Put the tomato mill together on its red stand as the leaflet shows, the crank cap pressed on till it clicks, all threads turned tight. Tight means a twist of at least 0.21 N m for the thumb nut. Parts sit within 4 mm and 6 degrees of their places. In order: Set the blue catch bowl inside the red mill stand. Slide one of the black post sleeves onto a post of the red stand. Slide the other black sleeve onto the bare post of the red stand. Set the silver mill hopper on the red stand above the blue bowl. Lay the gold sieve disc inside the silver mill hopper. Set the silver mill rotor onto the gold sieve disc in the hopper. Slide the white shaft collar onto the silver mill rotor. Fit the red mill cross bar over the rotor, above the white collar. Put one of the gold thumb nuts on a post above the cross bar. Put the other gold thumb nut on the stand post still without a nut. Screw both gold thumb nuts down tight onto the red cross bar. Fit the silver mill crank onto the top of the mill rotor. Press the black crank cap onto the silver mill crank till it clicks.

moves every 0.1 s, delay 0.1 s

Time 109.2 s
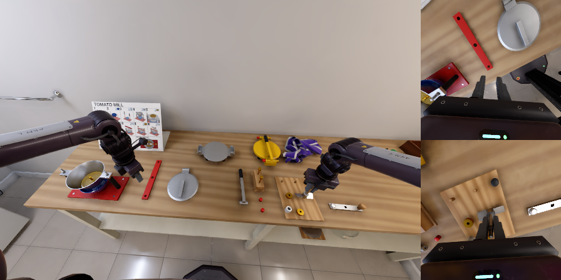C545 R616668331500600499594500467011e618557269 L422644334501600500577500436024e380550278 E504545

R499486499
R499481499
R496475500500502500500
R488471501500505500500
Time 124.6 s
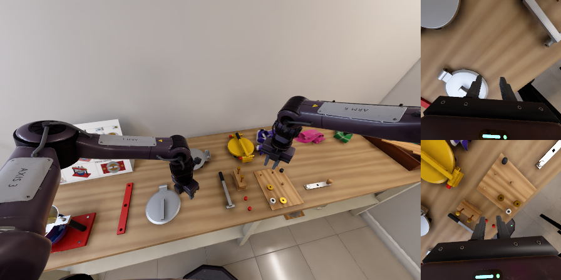C545 R564637344499600500582500443024e603537281 L474663325499600500577500436040e415560306 E504545

B494474433
B494476437
L498500499 B495478442
B496480448
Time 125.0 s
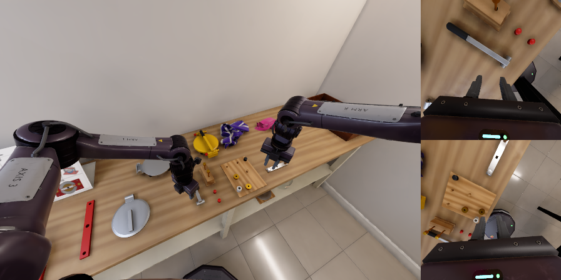C545 R564637344499600500582500443024e601537282 L474663325499600500577500436040e414560306 E504545

B496482454
B497484460
B498487467
B498490474
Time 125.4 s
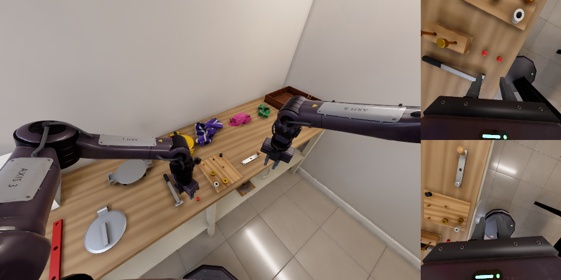C545 R564637344499600500582500443024e600537284 L474663325499600500577500436040e413561306 E504545

B498492481
B499495487
hold
hold
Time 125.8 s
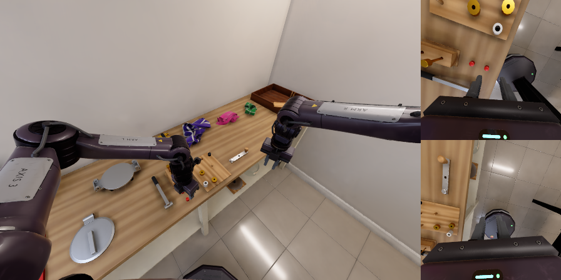C545 R564637344499600500582500443024e599537286 L474663325499600500577500436040e411561305 E504545

R498499499
hold
hold
hold
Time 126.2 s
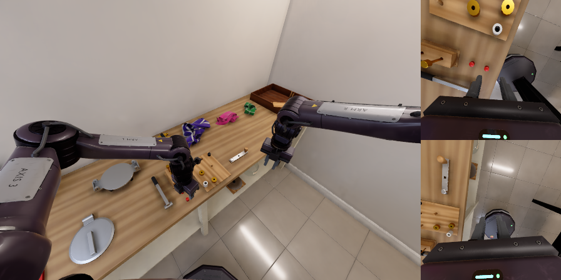C545 R565637344500600500582500443024e600537285 L474663325500600500577500436040e412561305 E504545

L506502505
L511505512
L518508519500499500500
L523510524
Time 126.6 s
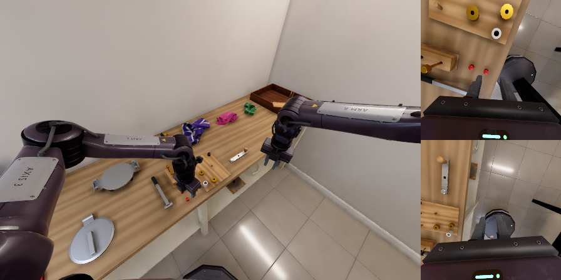C545 R565637344500600500582500443024e599537285 L477665329499600500577500436040e418562307 E504545

L526512528500499500500
L527512529501499499500
L524510526501499499500
L520508522501499500500
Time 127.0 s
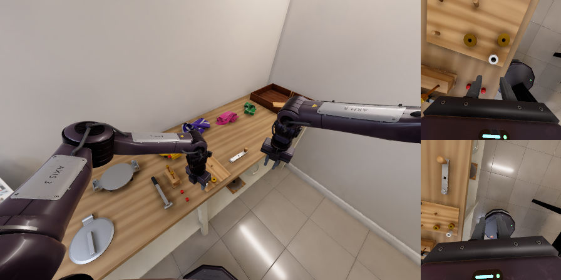C545 R564637344500600500582500443024e599537285 L489671342500600500578500438040e433567310 E504545

L515506516
L509504510
L503501505
hold
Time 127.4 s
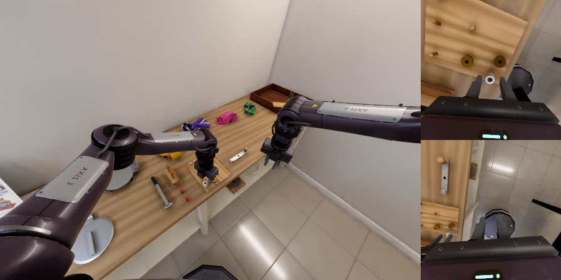C545 R564637344500600500582500443024e599537285 L495673348500600500579500438040e441568310 E504545

hold
hold
hold
L499500499500499500500
